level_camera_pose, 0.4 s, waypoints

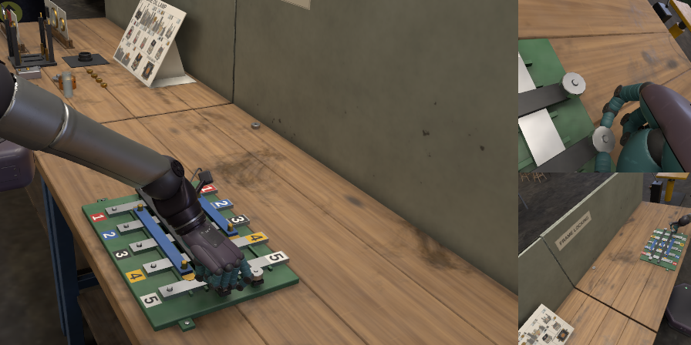R -36 669 846, 0 100 0, 90 0 -44, 13, tips 14 26 107, 23 65 108, 6 45 63, -10 42 56, -22 41 51. Base. Camera 702, 2 45 89, 100 -5 0
R491667462500600500590500456013t500500500i500500500m500500500r500500500l500500500 B500500500

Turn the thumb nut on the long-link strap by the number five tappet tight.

R491667462500600501584500446000t508519491i498481489m500500501r500501499
